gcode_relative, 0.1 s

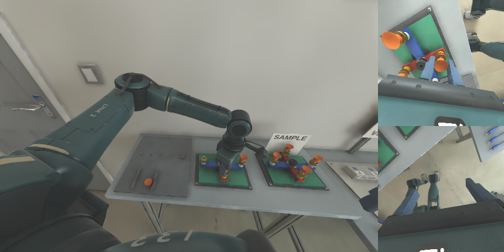R 331 -279 258, 0 0 -100, 0 -100 0, 110. L 419 28 92, -1 -1 -100, -95 30 0, 29. Base. Camera 108 36 506, 72 33 -61, 42 -91 0

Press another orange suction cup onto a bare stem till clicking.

T2 G91 G1 X0.0 Y0.0 Z-0.9 A0.0 B0.0 C0.0 S18.6
